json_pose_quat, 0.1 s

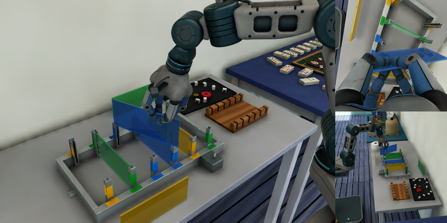R 586 106 235, 26 10 -96, 87 -45 19, 5, tips 0 -11 156, 11 0 156, 0 13 156, -13 0 156. Base. Camera 73 568 692, 61 -58 -54, -68 -73 2
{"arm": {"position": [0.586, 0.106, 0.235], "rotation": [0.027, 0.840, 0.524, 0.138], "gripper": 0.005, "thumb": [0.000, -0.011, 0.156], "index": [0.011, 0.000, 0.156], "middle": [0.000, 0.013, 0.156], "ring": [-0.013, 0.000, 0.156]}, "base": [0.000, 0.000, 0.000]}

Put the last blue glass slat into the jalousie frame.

{"arm": {"position": [0.615, 0.114, 0.231], "rotation": [0.041, 0.880, 0.453, 0.139], "gripper": 0.000, "thumb": [0.000, 0.017, 0.136], "index": [-0.028, 0.000, 0.122], "middle": [-0.001, -0.027, 0.122], "ring": [0.028, 0.000, 0.122]}}
